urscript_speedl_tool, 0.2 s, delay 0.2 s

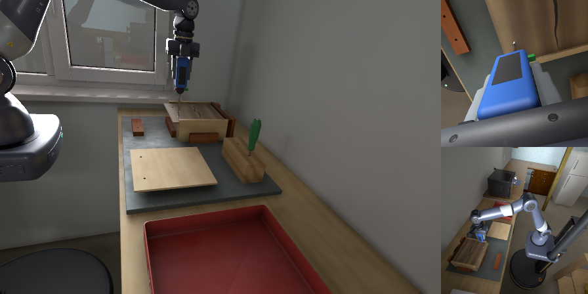R -121 194 937, 0 100 1, 94 0 35, 42. Base. Camera 454, 6 44 89, 99 -14 0

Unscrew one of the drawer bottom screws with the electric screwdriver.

speedl(in_tool([0.000, -0.001, -0.011, 0.00, 0.00, 0.00]), a=5)
rq_move(181)
set_base([0.000, 0.000, 0.00])
